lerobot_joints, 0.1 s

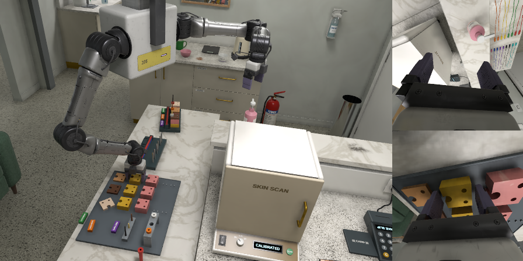R joints 0 39 -77 100 10 -62 136, 126 -180 38, 0 0 -100, 87 49 0, 68. L joints 87 47 -81 112 91 -97 65, 485 209 560, 0 0 -100, 0 100 0, 94. Torso joints 663. Base. Camera 1034 -961 1134, -48 68 -56, 78 62 7
{"right_j1.pos": 0.5, "right_j2.pos": 38.6, "right_j3.pos": -76.8, "right_j4.pos": 99.7, "right_j5.pos": 9.9, "right_j6.pos": -62.1, "right_j7.pos": 135.5, "right_grip.pos": 73, "left_j1.pos": 87.2, "left_j2.pos": 47.0, "left_j3.pos": -81.1, "left_j4.pos": 111.7, "left_j5.pos": 90.8, "left_j6.pos": -97.1, "left_j7.pos": 64.6, "left_grip.pos": 100, "t1.pos": 663.1, "forward.pos": 0.0, "left.pos": 0.0, "turn_left.pos": 0.0}

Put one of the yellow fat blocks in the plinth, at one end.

{"right_j1.pos": 0.4, "right_j2.pos": 38.0, "right_j3.pos": -76.8, "right_j4.pos": 98.4, "right_j5.pos": 9.7, "right_j6.pos": -61.3, "right_j7.pos": 135.3, "right_grip.pos": 73, "left_j1.pos": 87.2, "left_j2.pos": 47.0, "left_j3.pos": -81.1, "left_j4.pos": 111.7, "left_j5.pos": 90.8, "left_j6.pos": -97.1, "left_j7.pos": 64.6, "left_grip.pos": 100, "t1.pos": 663.2, "forward.pos": 0.0, "left.pos": 0.1, "turn_left.pos": 0.0}
